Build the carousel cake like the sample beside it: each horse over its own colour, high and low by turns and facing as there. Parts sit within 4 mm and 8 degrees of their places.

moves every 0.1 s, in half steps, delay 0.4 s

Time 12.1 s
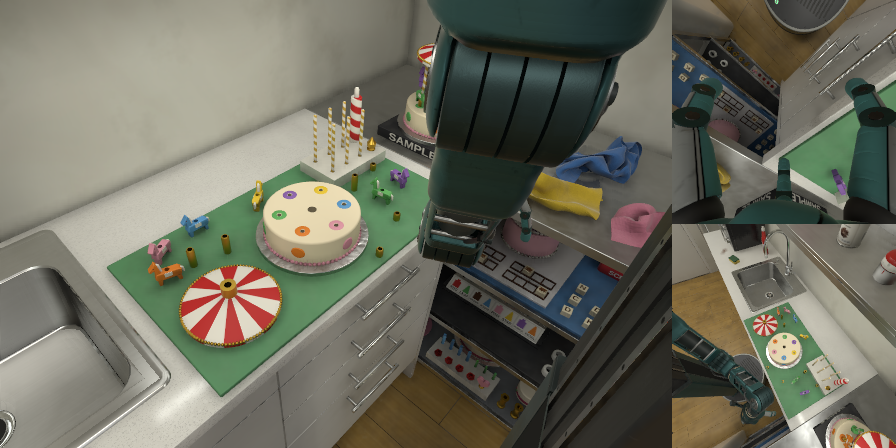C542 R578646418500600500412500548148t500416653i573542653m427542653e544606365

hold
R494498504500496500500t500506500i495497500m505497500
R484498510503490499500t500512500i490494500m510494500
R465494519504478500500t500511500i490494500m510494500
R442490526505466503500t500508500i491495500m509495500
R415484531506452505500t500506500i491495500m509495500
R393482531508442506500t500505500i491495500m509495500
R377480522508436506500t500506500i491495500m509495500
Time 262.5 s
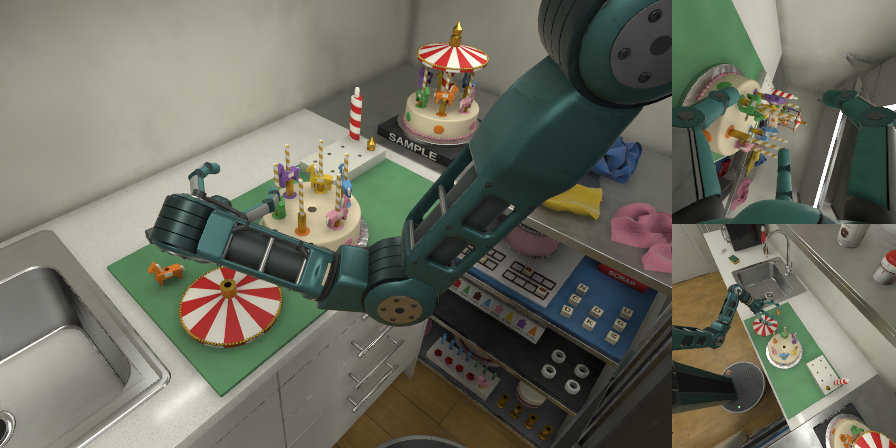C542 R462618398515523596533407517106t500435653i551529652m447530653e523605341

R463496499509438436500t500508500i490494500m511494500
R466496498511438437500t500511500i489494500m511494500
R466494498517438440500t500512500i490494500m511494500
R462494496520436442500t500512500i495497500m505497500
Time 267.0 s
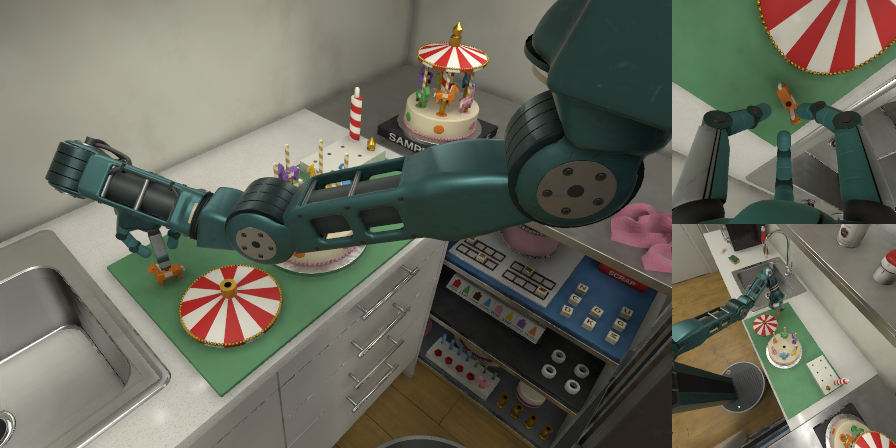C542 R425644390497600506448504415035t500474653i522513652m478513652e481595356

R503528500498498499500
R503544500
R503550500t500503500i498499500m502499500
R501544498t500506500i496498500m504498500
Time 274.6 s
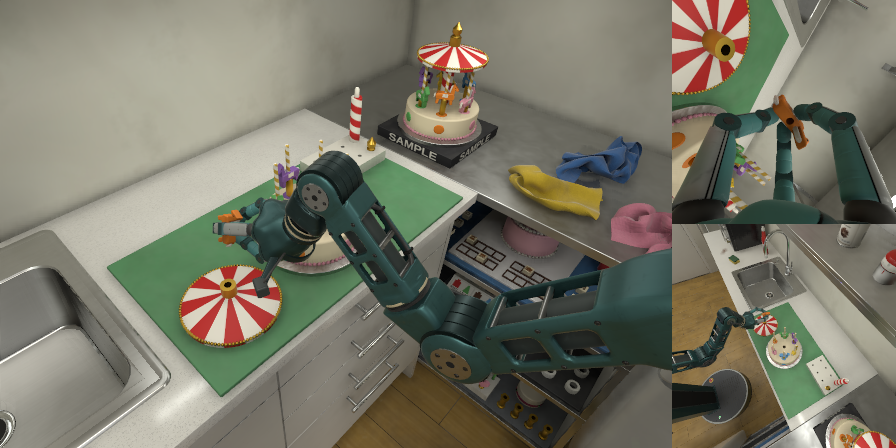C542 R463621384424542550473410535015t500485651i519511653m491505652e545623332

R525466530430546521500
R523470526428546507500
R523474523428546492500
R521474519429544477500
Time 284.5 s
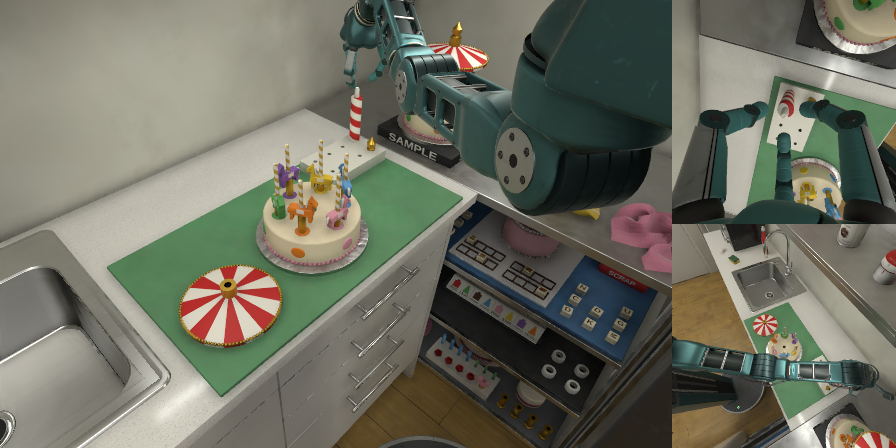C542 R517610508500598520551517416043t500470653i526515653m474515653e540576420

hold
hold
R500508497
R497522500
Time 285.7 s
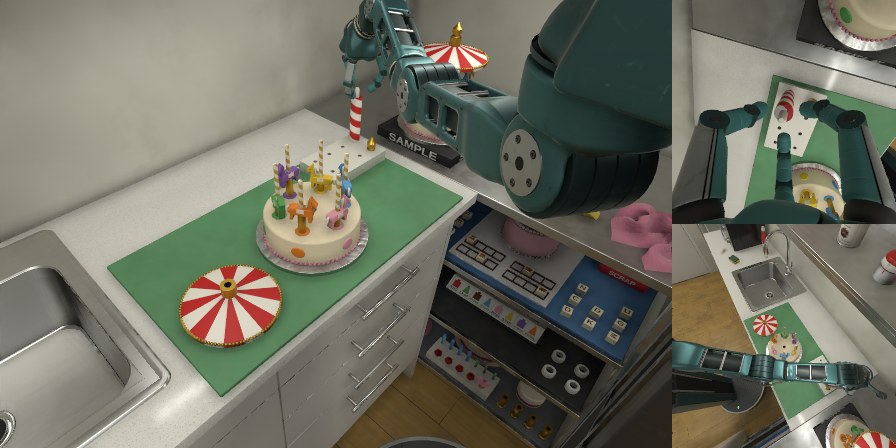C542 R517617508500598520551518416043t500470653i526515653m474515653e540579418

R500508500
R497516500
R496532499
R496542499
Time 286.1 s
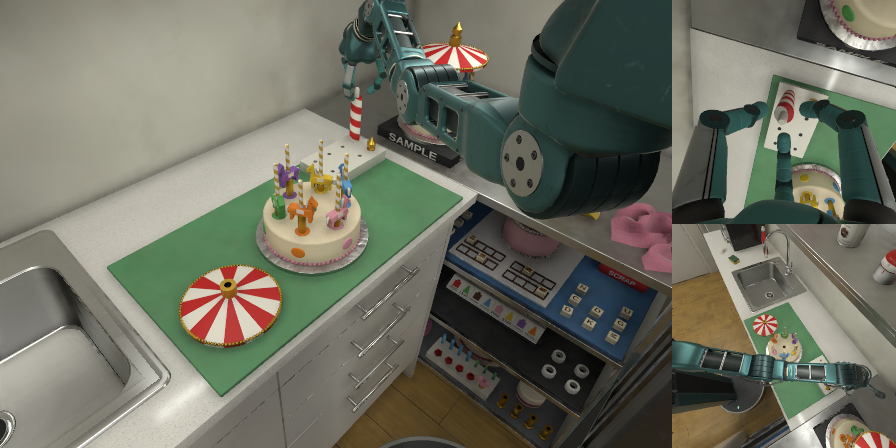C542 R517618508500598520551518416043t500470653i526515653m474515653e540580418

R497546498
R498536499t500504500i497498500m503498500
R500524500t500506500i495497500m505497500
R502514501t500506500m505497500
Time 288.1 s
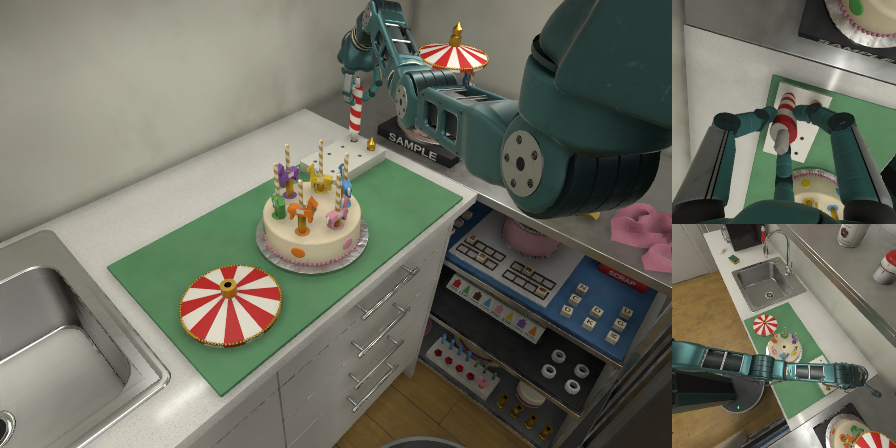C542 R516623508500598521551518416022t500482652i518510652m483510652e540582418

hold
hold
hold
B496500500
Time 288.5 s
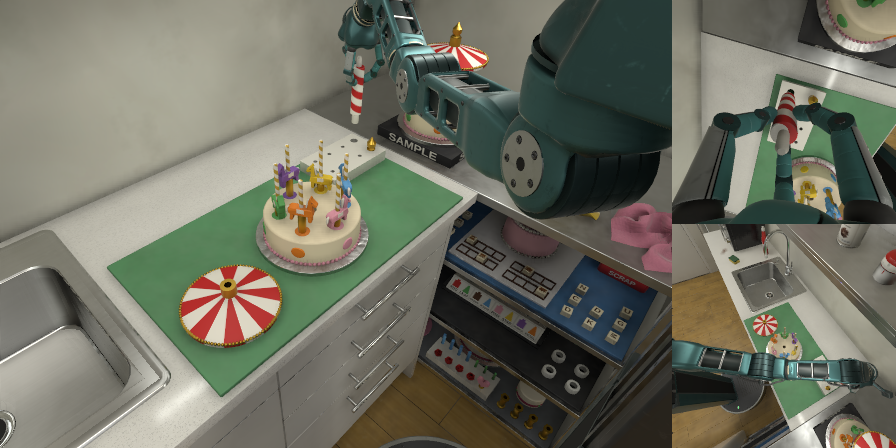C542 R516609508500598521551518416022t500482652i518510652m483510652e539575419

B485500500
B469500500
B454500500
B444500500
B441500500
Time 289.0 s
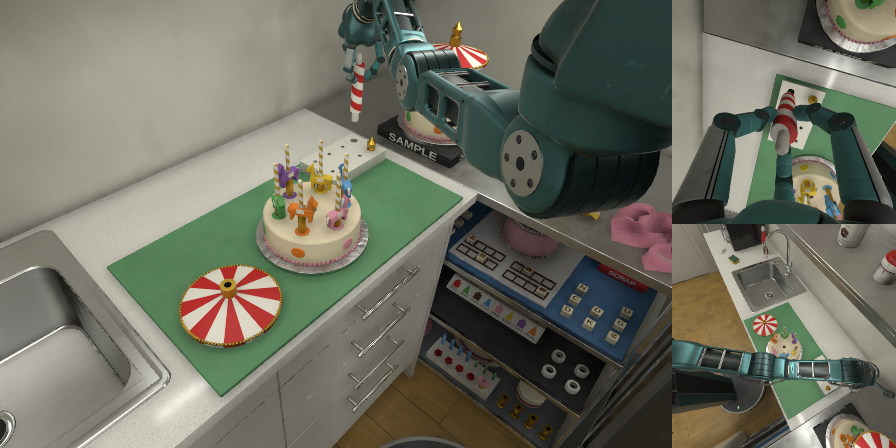C542 R516608508500598520551518416022t500482652i518510652m483510652e539574419

B444500500
B454500500
B468500500
Rt500516492i477487486m522489487 B486500500
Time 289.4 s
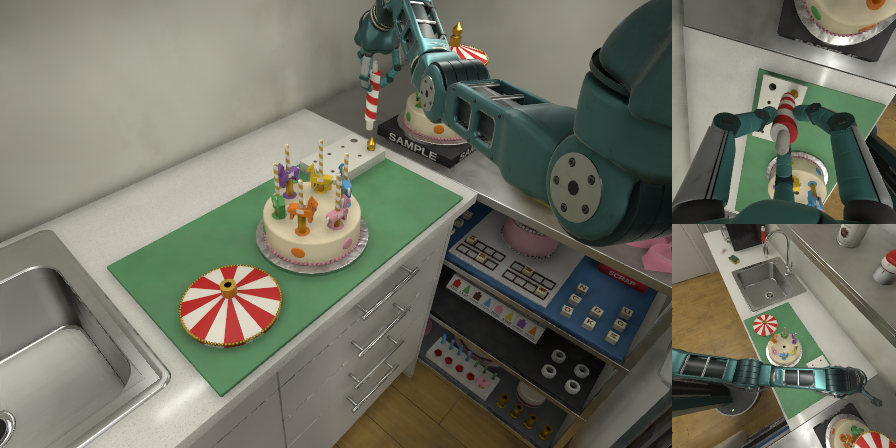C542 R527609496500598520551517416022t500482652i518510652m483510652e551574408

Rm522489487
Rm522489487
R495504504m522489487
Rm522489487
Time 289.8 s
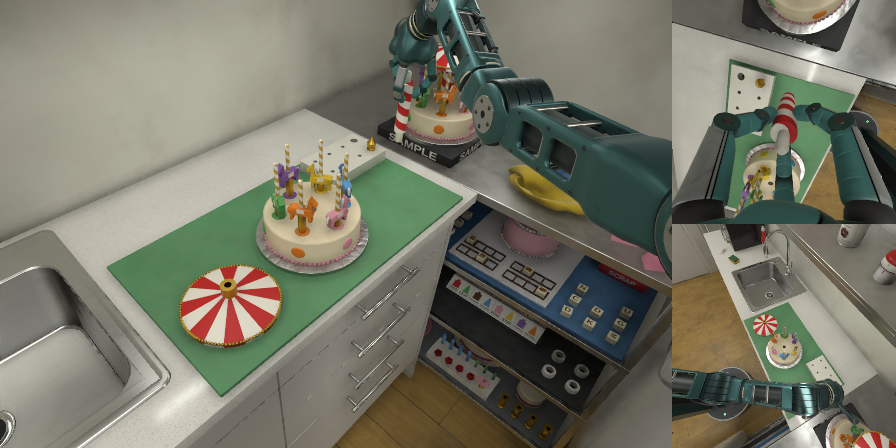C542 R542608481499598521551518416022t500482652i518510652m483510652e565574394

Rm523489487
Rm523489487
Rm523489487
Rm523489487
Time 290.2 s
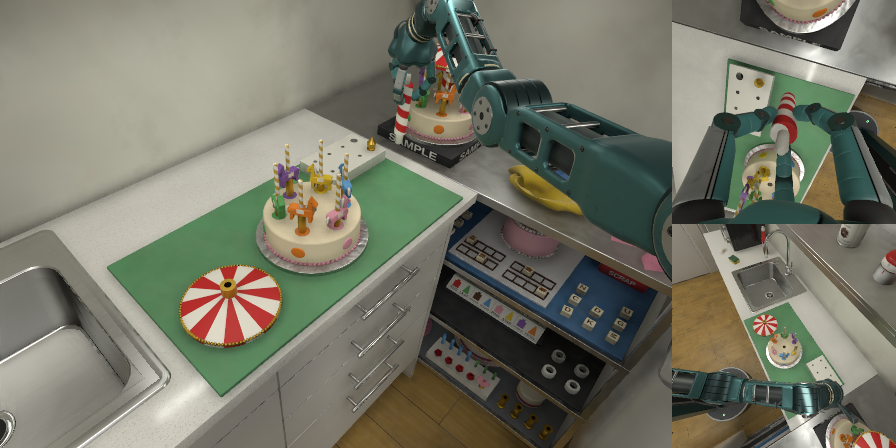C542 R541609482500598520552517416022t500482652i518510652m483510652e565574393

Ri477488487m523489487
Rm523489487
R501492498m523489487
R500484497m523489487
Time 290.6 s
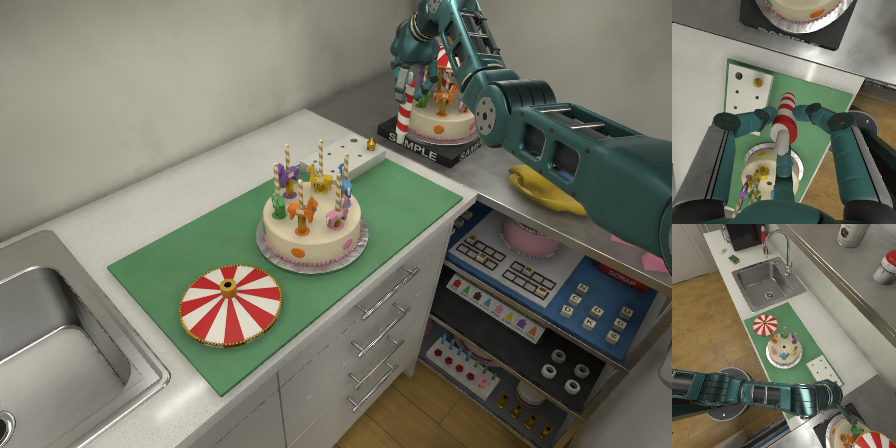C542 R542608481500598521551518416022t500482652i518510652m483510652e565574393

R491474488m523489487
R476466472500496500500m523489487
R459462451498492499500m523489487
R445458430498486499500t500517491i476487485m524489485
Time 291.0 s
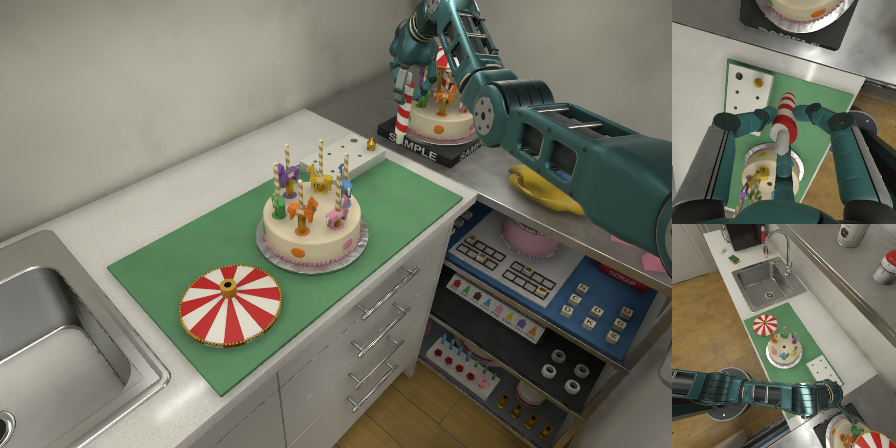C542 R542608482500598520551518416022t500482652i518510652m483510652e565574393

R434454416498482499500t500519490i473486483m526487483
R427456408496478499500t500520489i472485482m528487482
R424460406496478499500i472485482m527487482
R422462404496478499500i472485482m527487482
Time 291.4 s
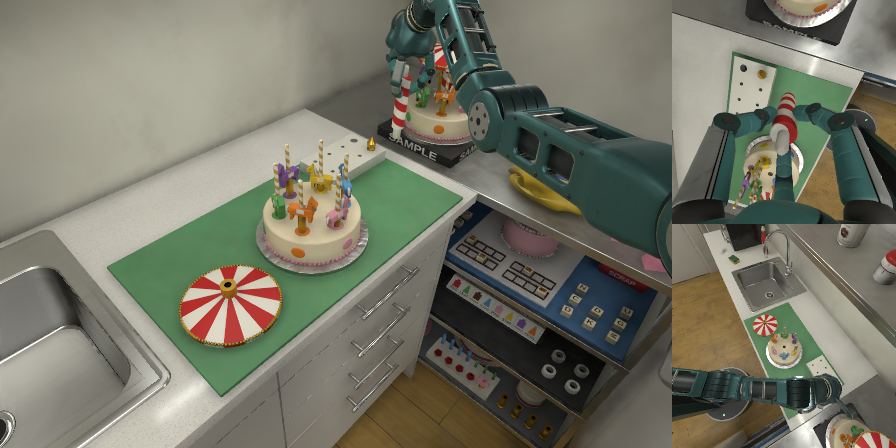C542 R538602477499598520554518417022t500482652i518510652m483510652e563577392

R419466405496476499500i472485482m527487482
R418470404496476499500i472485482m527487483
R417478405497476498500i472485482m527487483
R417488408497478498500i472485482m527487483
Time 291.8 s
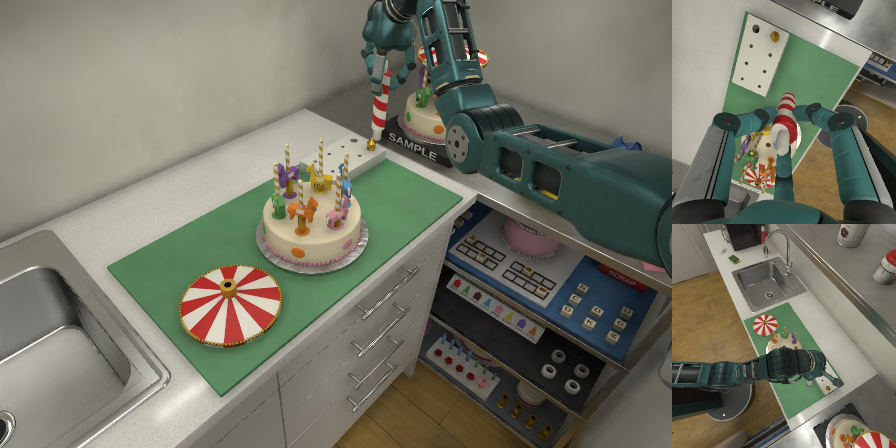C542 R524593459497598519565517426021t500483652i518510652m483510652e555583388

R424508416496478499500i472485482m527487483
R437538431497480500500i472485482m527487483
R455566450497482500500i472485482m527487483
R470584470497486500500i472485482m528487483
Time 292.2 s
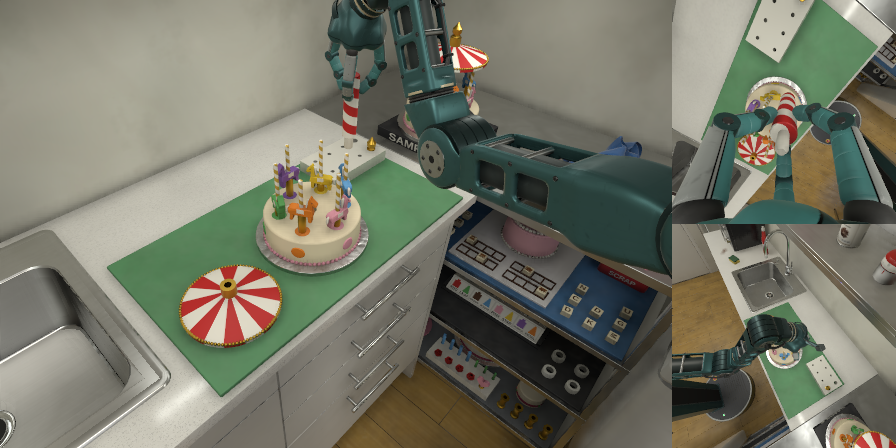C542 R507587439495598517576515437021t500483652i518510652m483510652e544584382

R484584485497490500500i472485482m528487483
R495568494499494502500i472485482m528487483
R500546497i472485482m528487483
R500526500i472485482m528488483
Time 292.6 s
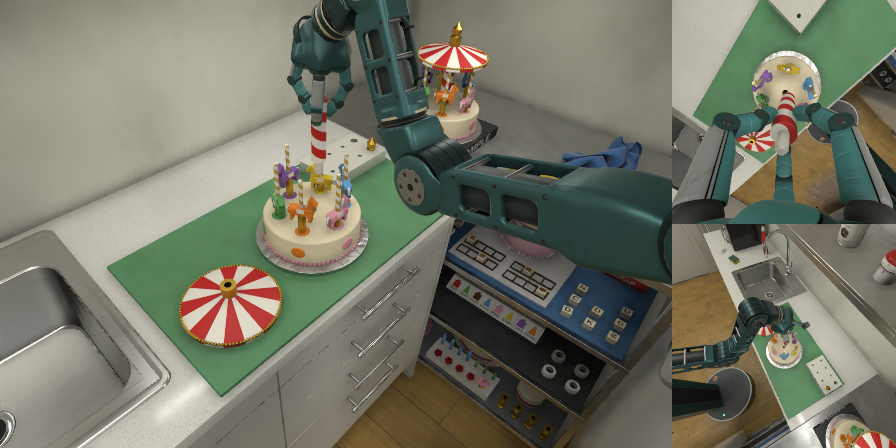C542 R494594424493599515584513448021t500483652i518510652m483510652e537591375

R500516500i472485482m528488483
R500510500i472485482m528488483
R500508500i472485482m528488483
R500504500i472485482m528488483
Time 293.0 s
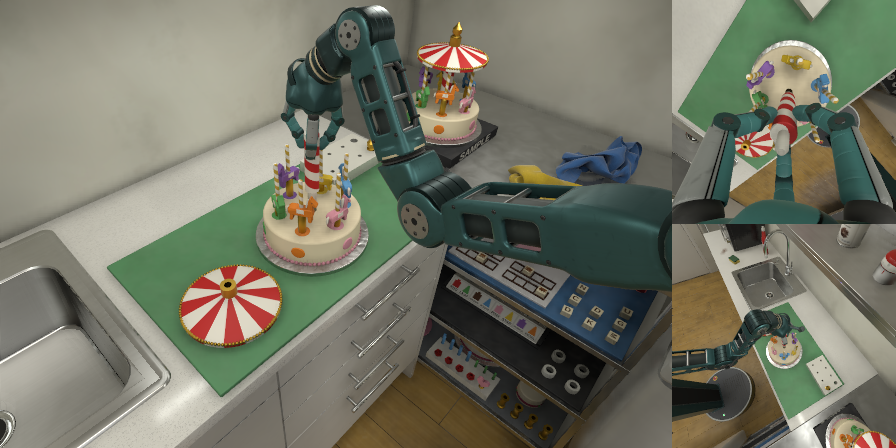C542 R492608422492599513587513452021t500483652i518510652m483510652e539601370

R500502500i472485482m528488483
Ri472485482m528488483
Ri472485482m528488483
Ri472485482m528488483
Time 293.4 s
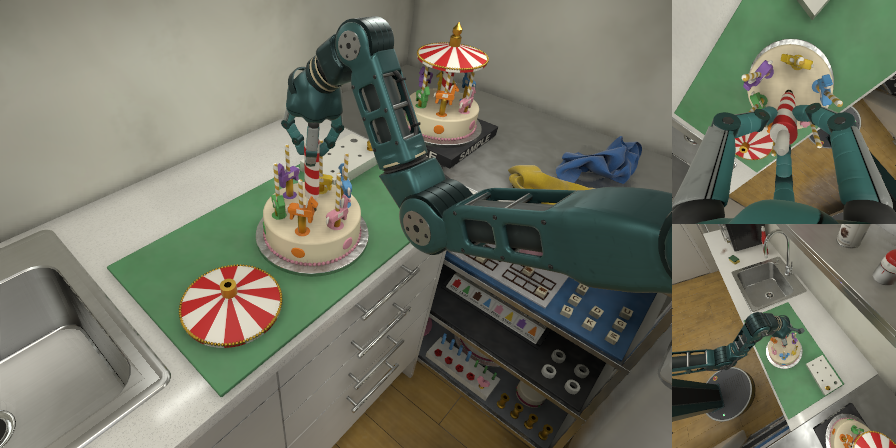C542 R492610422492599513587514452021t500483652i518510652m483510652e540603369

R500500500i472485482m528488483
Ri472485482m528488483
R500502500501498498500i472486482m528488483
R498504499i472486482m528488483
R498504499i472486482m528488483
R500504500i472486482m528488483
Ri472486482m528488483
R500500500i472486482m528488483
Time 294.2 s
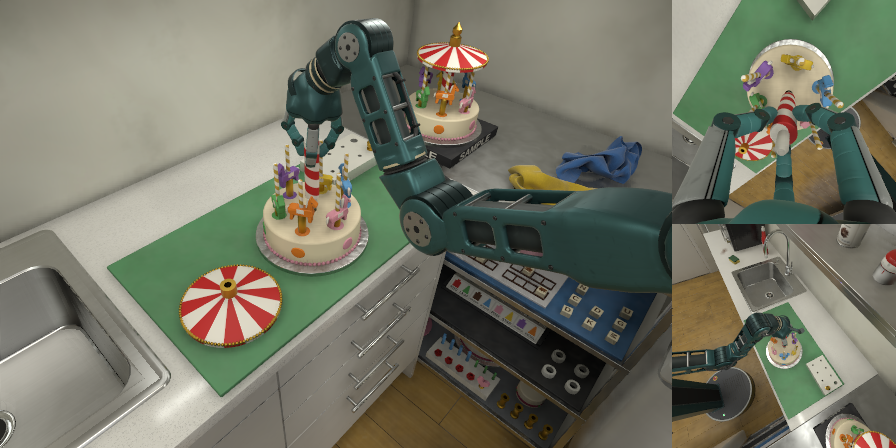C542 R492611422492599513587513453021t500483652i518510652m483510652e540603369

Ri472486482m528488483
Ri472486482m528488483
Ri472486482m528488483
R500500500i472486482m528488483
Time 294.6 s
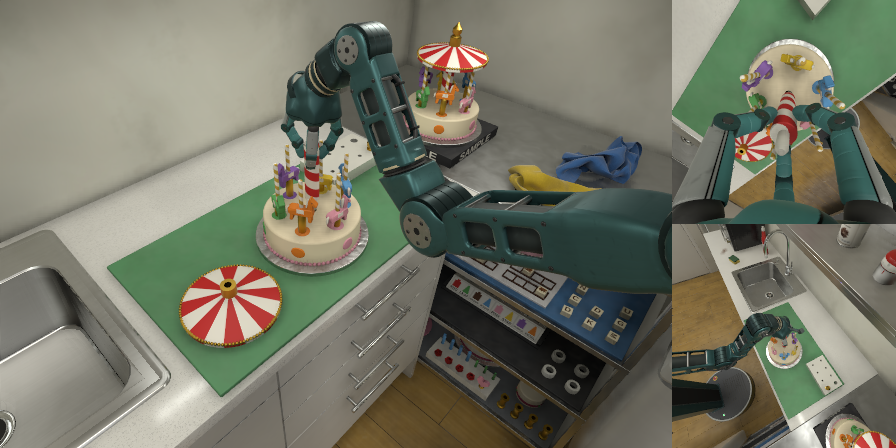C542 R492612422493599514587513453021t500483652i518510652m483510652e540603369

R500502500i472486482m528489483
R500506500i472486482m528489483
R500506500i472486482m528489483
R500508500t501520490i472486482m528489483
R500512500i472486482m529489483
R500518500i472486482m529489483
R500522500498502499500i471486482m529489483
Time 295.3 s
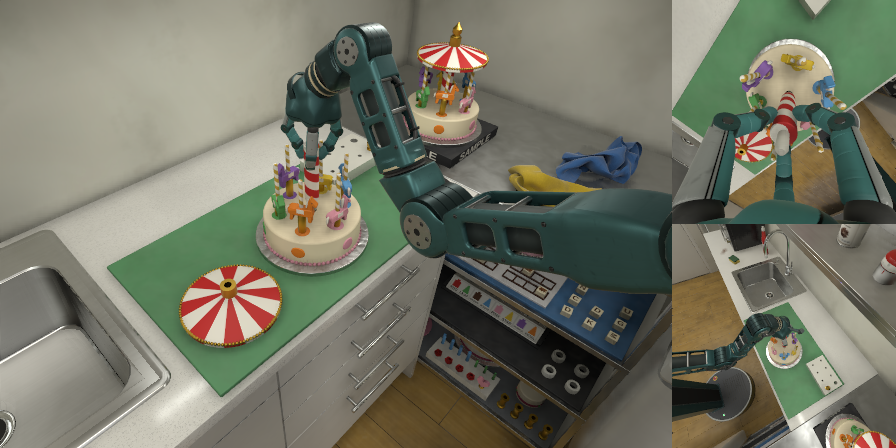C542 R491612422493599514587513453021t500483652i518510652m483510652e540604369

R500524500i471486482m529489483
R500520500i471486482m529489483
R500514500i471486482m529489483
R502508501i471486482m529489483
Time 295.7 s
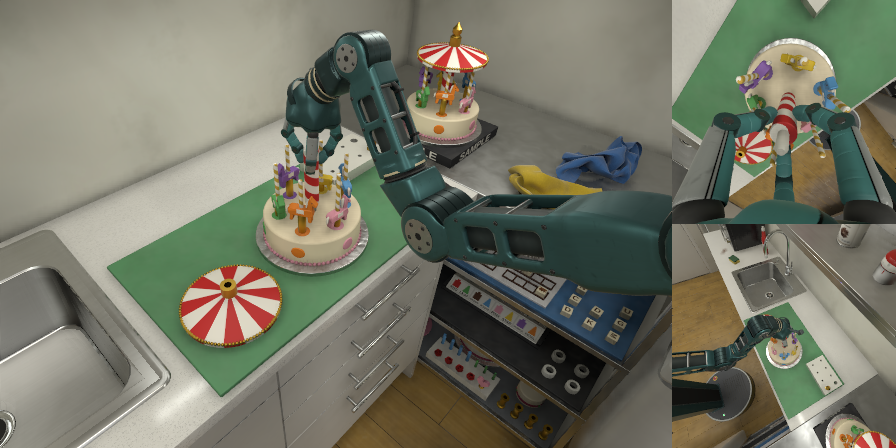C542 R491615422493599514587513453021t500483652i518510652m483510652e540605368

R500506500i471486482m529489483
Ri471486482m529489483
R500502500t501519490i471486482m529489483
R500502500i471486481m529489482
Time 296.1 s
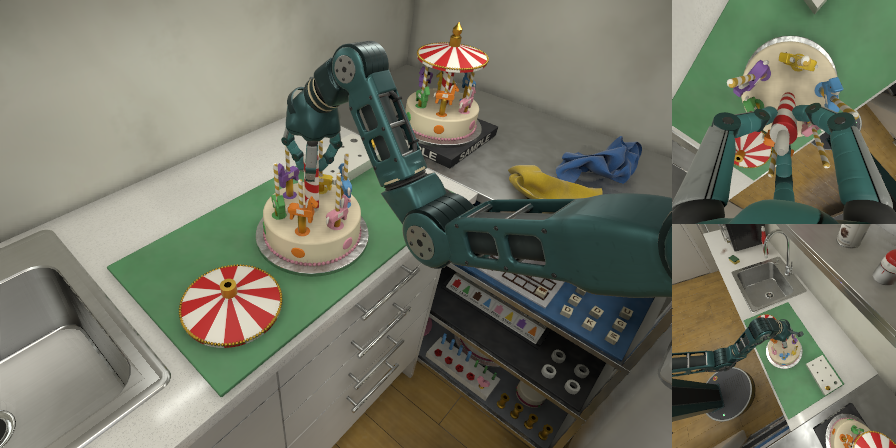C542 R491619423493599513587512452021t500483652i518510652m483510652e541607367

Ri471486481m529489482
Ri471486481m529489482
Ri471486481m529489482
R500502500i471486481m529489482
Rt500511495i483492491m517494492
Rt500501500i498499500m502499500
Rt500499500i501500500m499500500
Rt500499500i501501500m499501500
Rt500499499i501501499m499501499
Rt500498499i501501499m498501499
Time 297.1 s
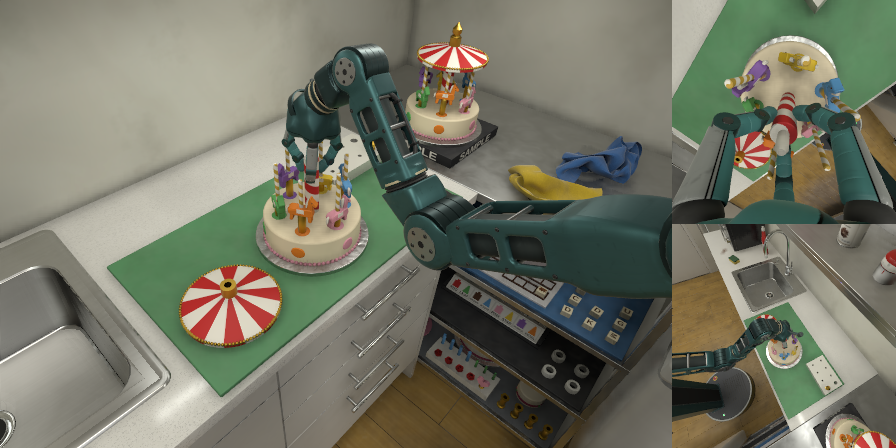C542 R491620422493599513587513452024t500481653i519511653m483510653e541608367

Rt500497500i502501500m497502500
Ri502501500m498501500
R500494500t500495500i504502500m497502500
R500486500i502501500
R500468500
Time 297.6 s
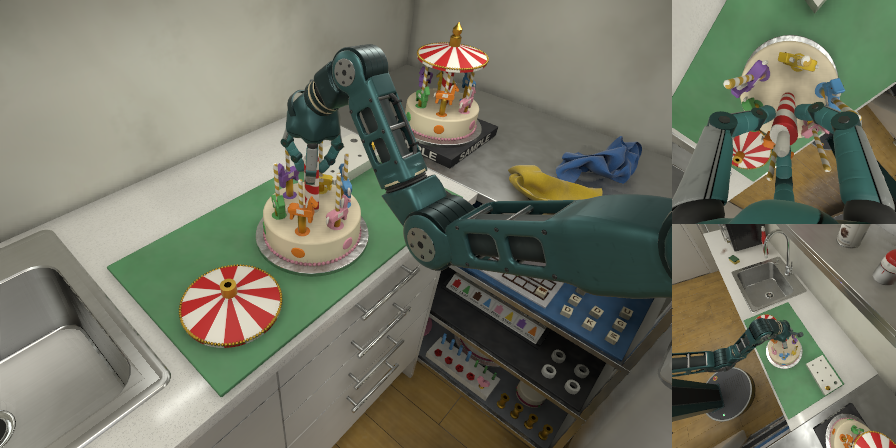C542 R491620423493599513587512452027t500479652i520512652m481511652e542608366

R500448500t500498500
R498432499t500496500i503502500m497502500
R496428495500498500500
R488440483500496500500
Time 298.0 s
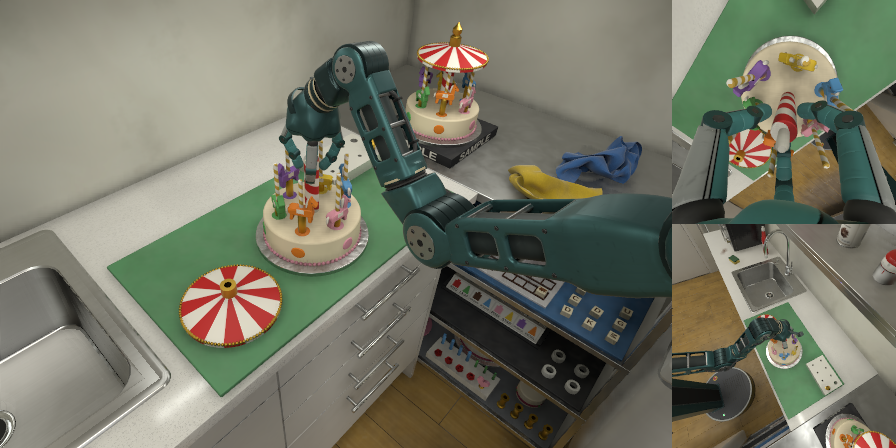C542 R491619423493599513587512452036t500474652i523513652m478513652e541607367

R474464465498490499500
R460490444498482496500
R445512424496472492500
R434528411496464492500
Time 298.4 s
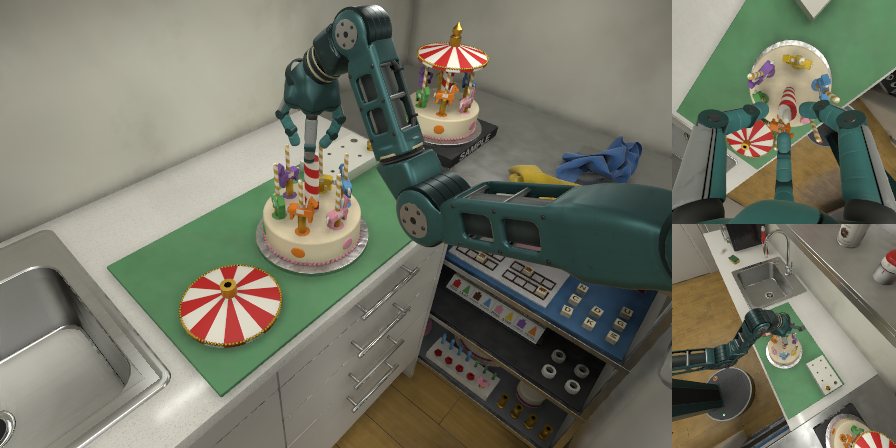C542 R491607422493599513587513453042t500470652i525515652m475514652e538600370

R431538406495458494500
R432546407493456492500
R433550410493458492500
R436560413494458495500
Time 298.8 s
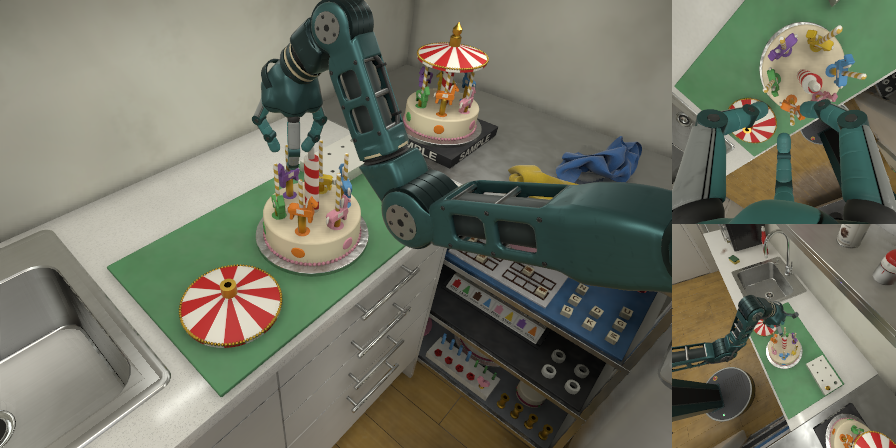C542 R482604410495599511594509466044t500470652i526515652m474515652e533598367

R440570418494458495500
R448578430494460495500
R460584447492464497500
R474580465494472498500
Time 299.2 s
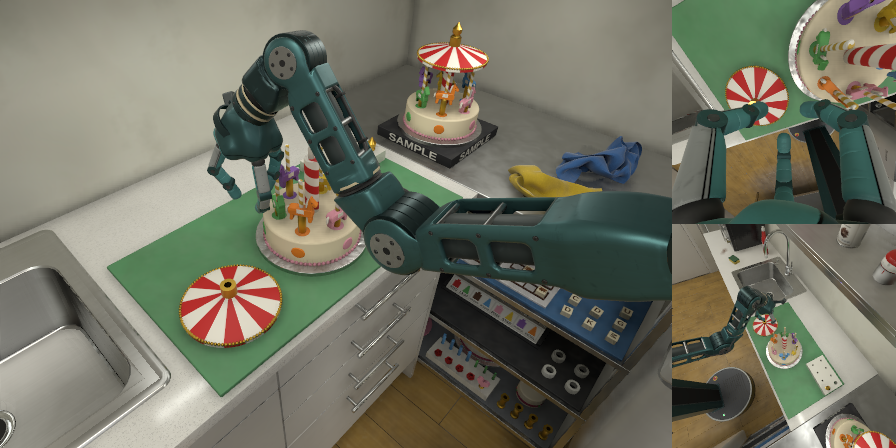C542 R468613391498600506600503496044t500470652i526515652m474515652e526601358

R486566479497484500500
R495546491499492502500
R500528497
R500514500
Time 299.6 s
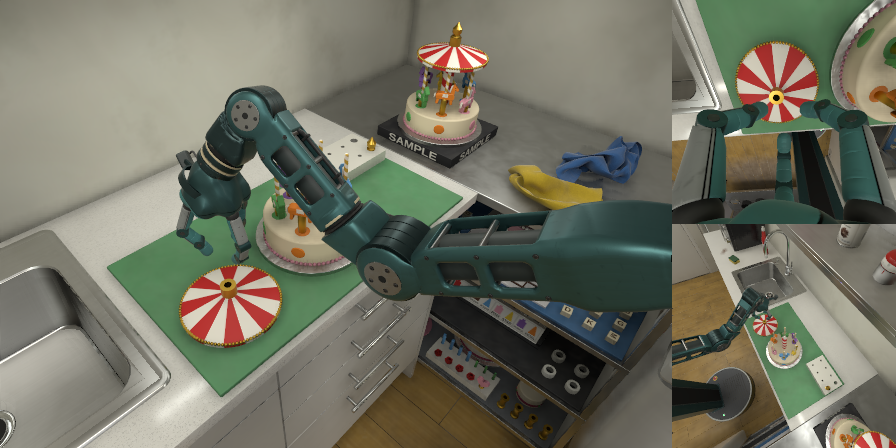C542 R459630377500600501597499523044t500470652i526515652m474515652e524604350

hold
hold
hold
R500508500
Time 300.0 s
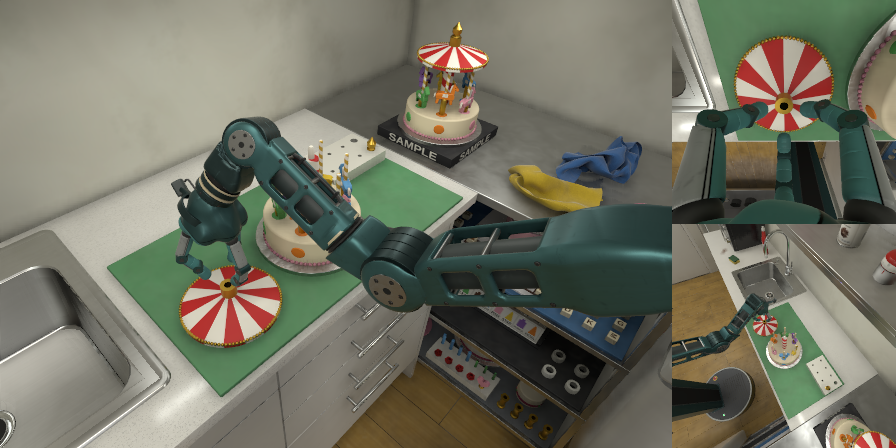C542 R457638375500600500596500528044t500470652i526515652m474515652e525608348

R500518500
R500532500
R500542500
R500546500
R500538500t500502500i498499500m502499500
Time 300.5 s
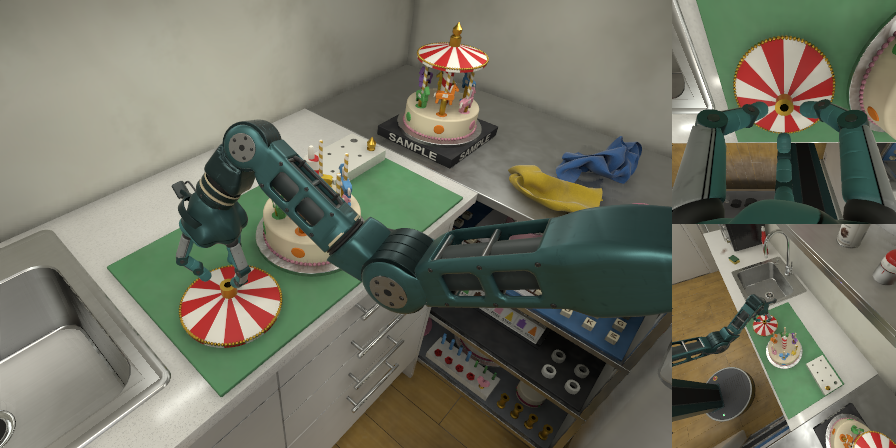C542 R457640375500600500596500528044t500470652i526515652m474515652e525608348

R500524500t500504500i496498500m504498500
R501514498
R500506500t500504500i496498500m504498500
Rt500504500i496498500m504498500
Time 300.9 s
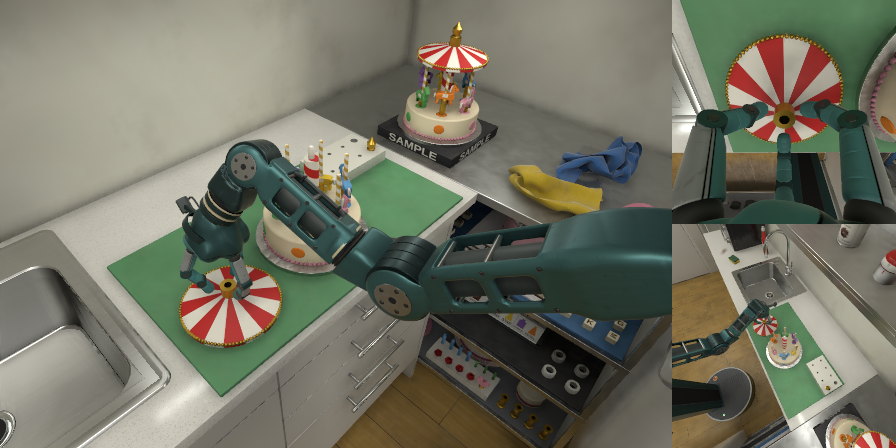C542 R457648375500600500596500528044t500470652i526515652m474515652e527611347

Rt500504500i496498500
Rt500504500i496498500m504498500
Rt500504500i496498500m504498500
Rt500504500i496498500m504498500
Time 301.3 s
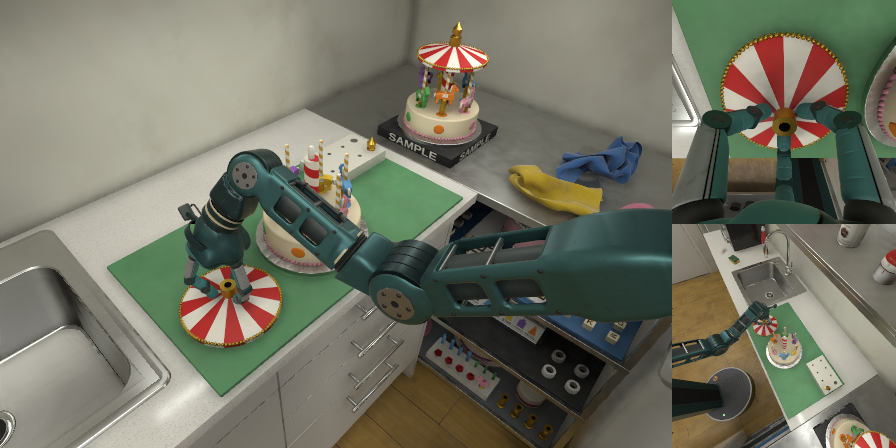C542 R457651375500600500596500528035t500474652i523513652m478513652e528612346

Rt500504500i496498500m499500500
Rt500501500i498499499m502499499
Rt500504498i494496497m507496497
Rt500505497i492495496m510494496
R500498500m509495496
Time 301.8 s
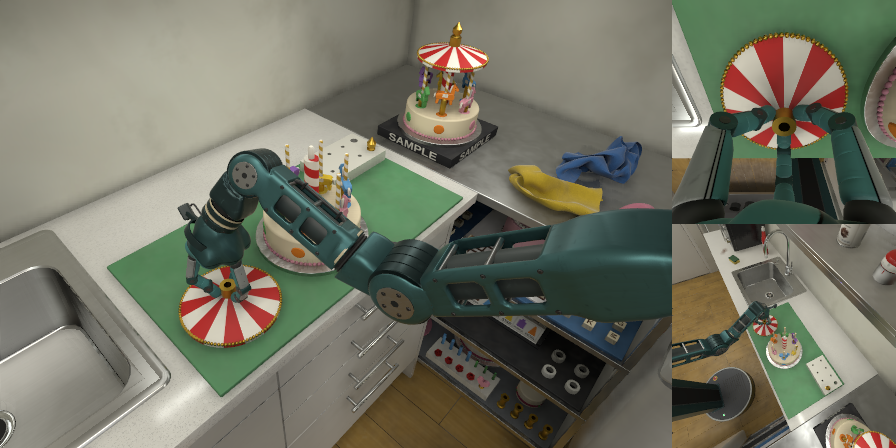C542 R457650375500600500596500528025t500480652i518511653m482510653e528612347

R500490500
R500476500500502500500t500505498
R500452500500504500500
R500430500500508500500i492495496
R503406502500516500500t500506498i491495496m509495496
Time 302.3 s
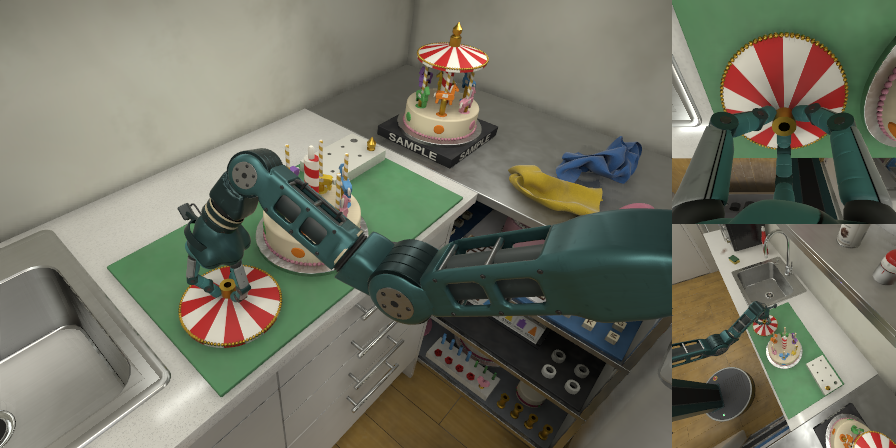C542 R457650375500600500596500528023t500481652i517510652m483510652e528612346

R505388506500526500500t500507497i490494495m510494495
R511378516500532500500t500508497m511494495
R518378526500532500500
R529384540500532500500i489494495
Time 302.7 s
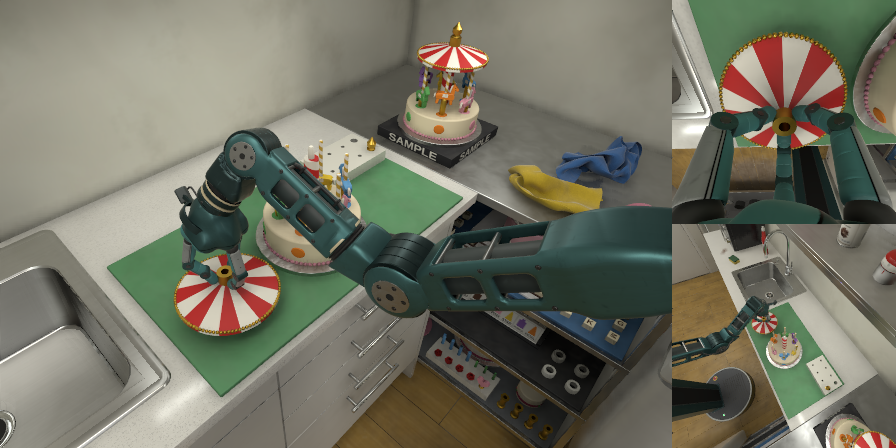C542 R457640375500600500597500524023t500481652i517510652m483510652e526610347

R538394552500534500500t500507497
R548406565500534497500
R555418576500534497500
R562432586501534498500
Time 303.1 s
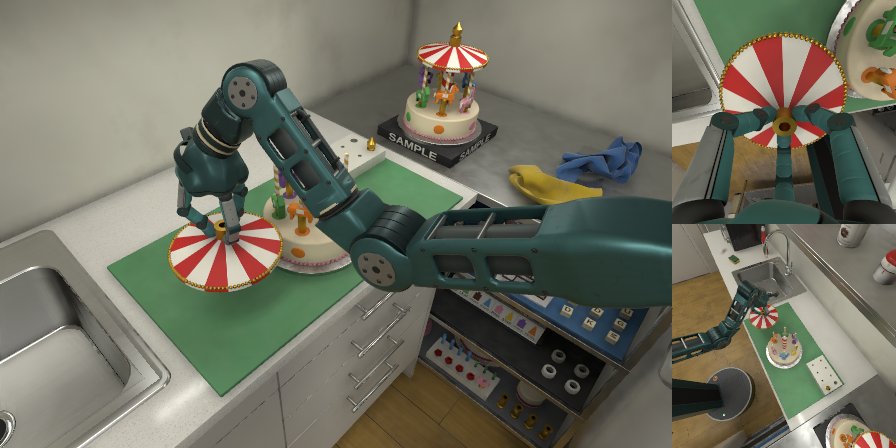C542 R459618378500600500600500505022t500481652i517510652m483510652e521601351

R568444593500532500500
R572456596500532500500
R572464596500532500500
R566476589500528500500
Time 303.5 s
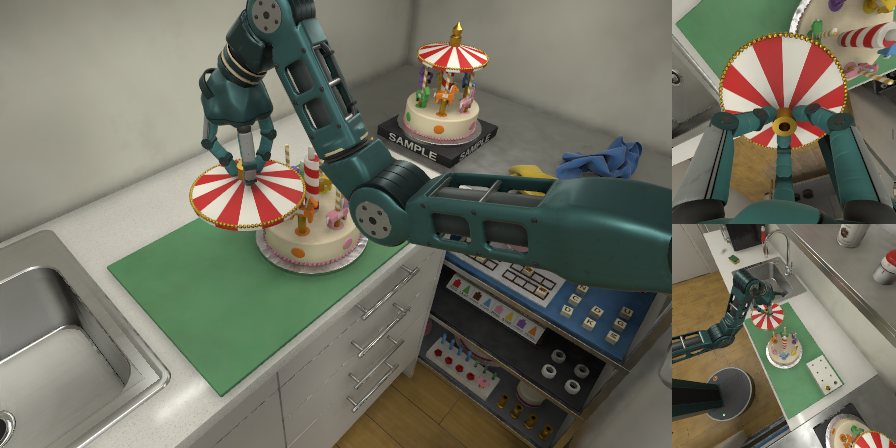C542 R470597393500600500598500478022t500481652i517510652m483510652e521590360

R556490578501520498500
R540508556501510498500
R524522534
R510522513
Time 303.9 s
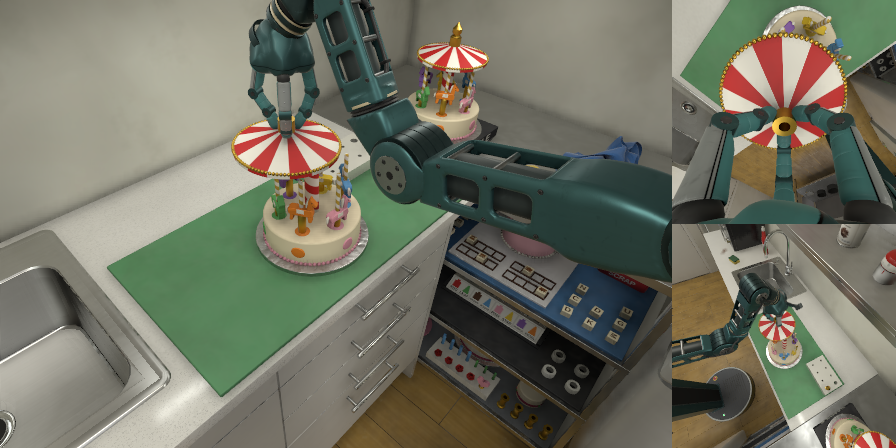C542 R482589410500600499591500459022t500481652i517510652m483510652e528582372

R503516502
R500510500
R500510500502502501500
R500506500
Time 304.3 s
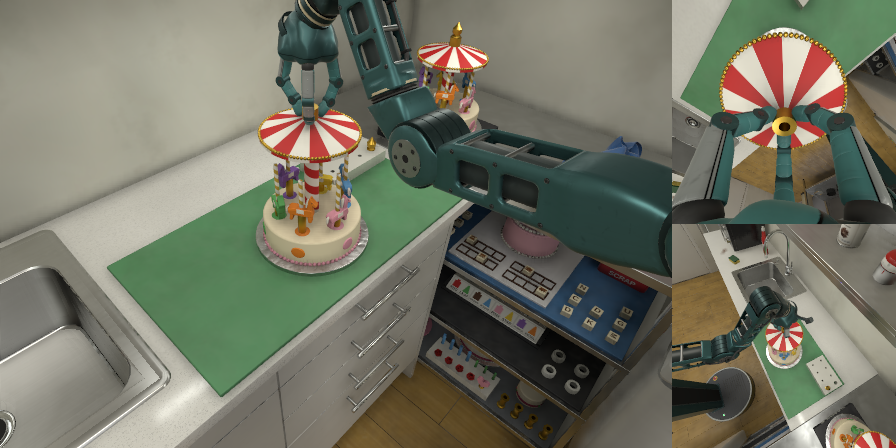C542 R491590422500600499587499451022t500481652i517510652m483510652e534580378

R501504498500500500500
hold
hold
hold
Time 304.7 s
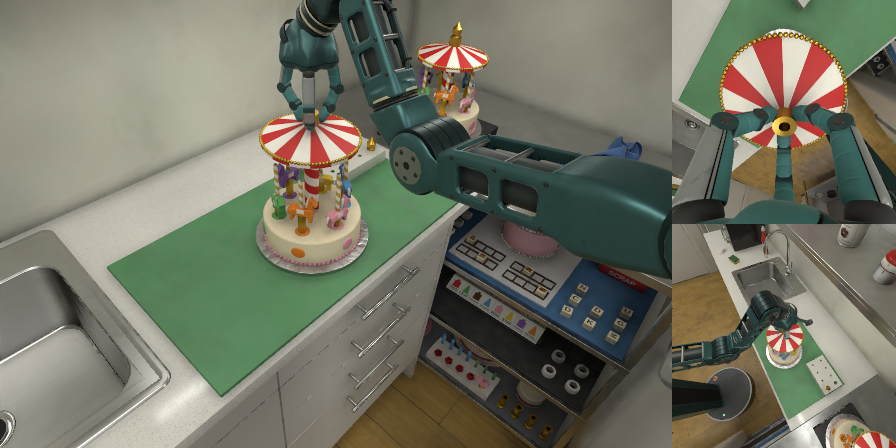C542 R492593423500600500587500450022t500481652i517510652m483510652e535582377

R500502500
R500506500
R500510500
R500510500
R500510500
R501510498
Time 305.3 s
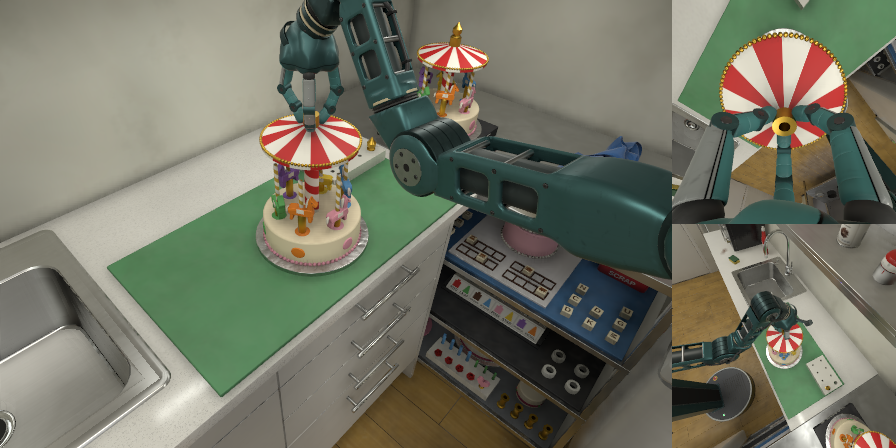C542 R492594423500600500587500451022t500481652i517510652m483510652e535583377

R501514498
R500518500
R498520499500502497500
R498516499
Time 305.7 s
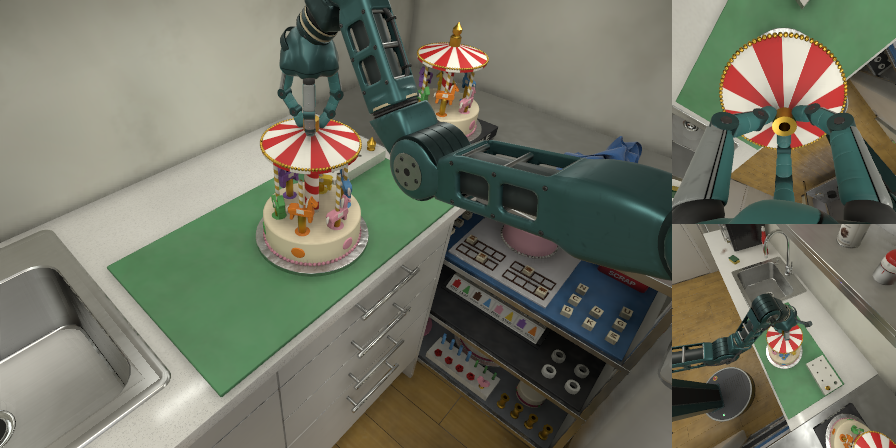C542 R492596423500600500587500451022t500481652i517510652m483510652e535585377

R498512499
R500508500
R500504500
hold
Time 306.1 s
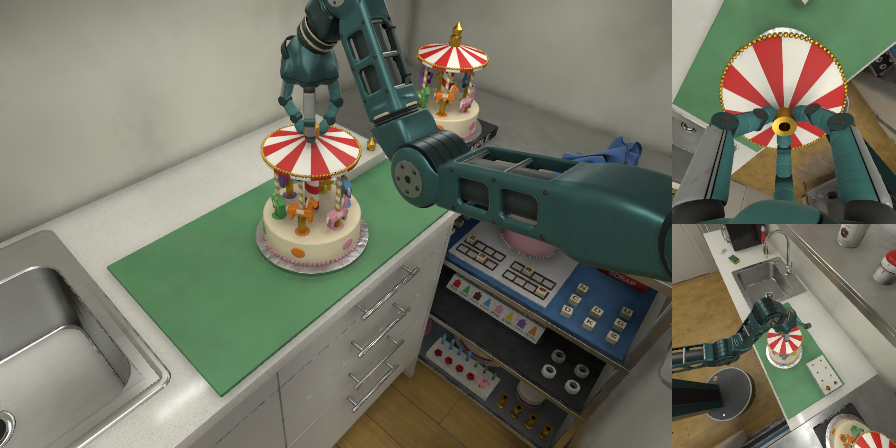C542 R492599423501600500587499450022t500481652i517510652m483510652e535587376

R500502500
hold
hold
hold
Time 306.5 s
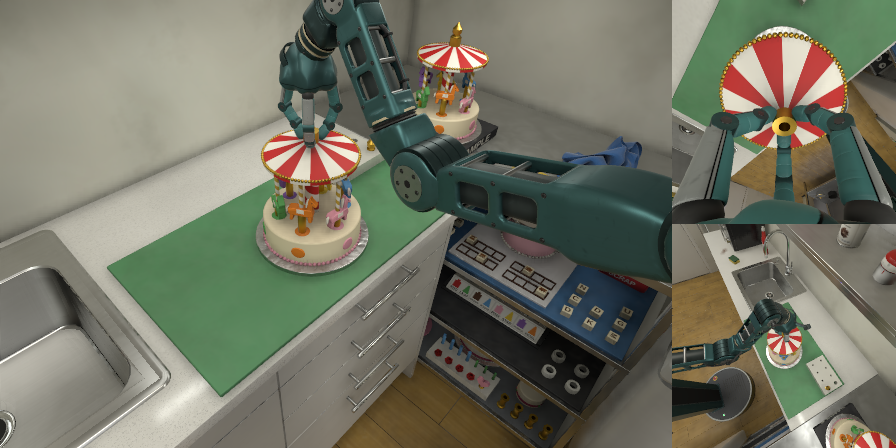C542 R492601423501600500586499450022t500481652i517510652m483510652e535588375

Rt500504499i495497498m505497498
Rt500499500i499500500m501500500
Ri501500500m499500500
Rt500499500i501501500m499501500
Rt500498500i502501500m498501500
Rt500497500i502501500m498501500
hold
Ri502501500m498501500
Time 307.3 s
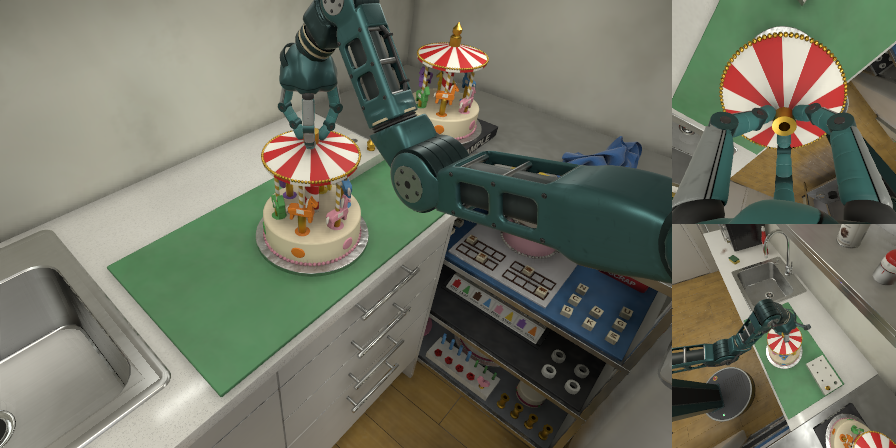C542 R492602423501600500587499450025t500479652i519511653m482511653e535588375

Rt500499500
hold
R500494500t500496500i504502500m496502500
R500484500t500496500
R505474504t500498500i501501500m499501500
R511466509
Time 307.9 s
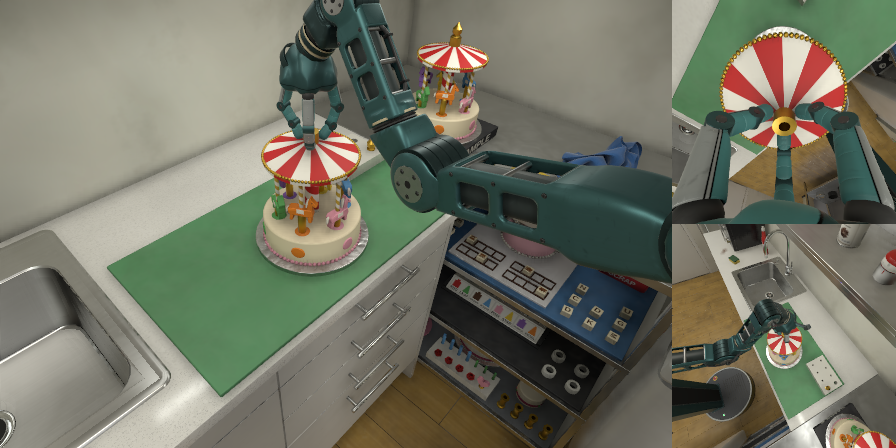C542 R492602423501600500587499450032t500476652i521512653m479512653e536588375

R527470521500504500500
R547490537500508500500
R566514551502514501500
R582534564503518502500
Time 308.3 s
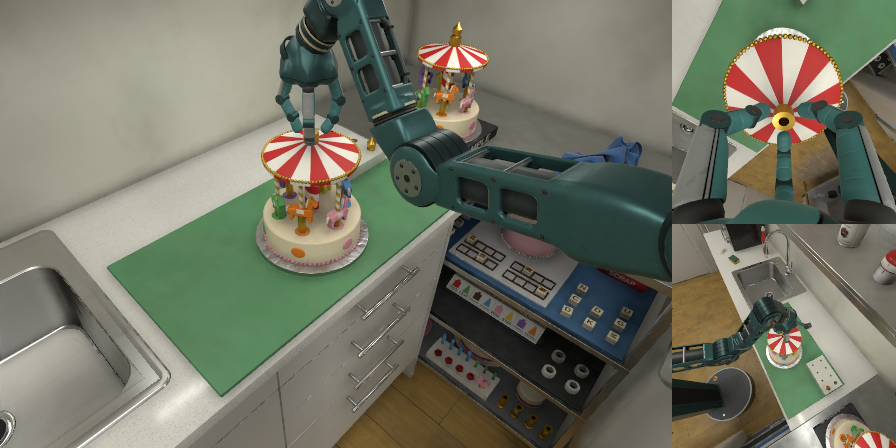C542 R492598423501600500587499450038t500473652i524514653m476514653e535586376

R589546568503520502500
R590554570503522502500
R590556570503524502500
R589558568503524502500
